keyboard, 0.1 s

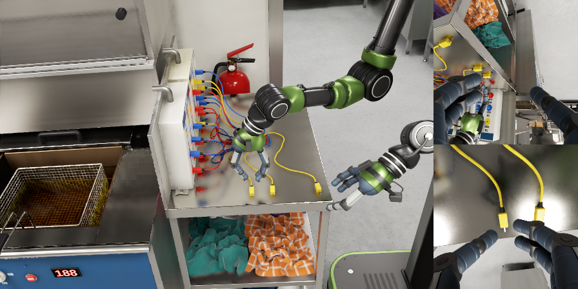R 30 812 922, 2 99 -16, 100 -3 -5, 19, tips 0 -19 145, 12 18 147, -12 18 147. L 227 737 742, -62 73 30, -44 0 -90, 60, tips 0 39 145, 12 -38 147, -12 -38 147. Base. Camera 878, -5 60 80, 100 9 0

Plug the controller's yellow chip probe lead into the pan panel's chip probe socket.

R> f9
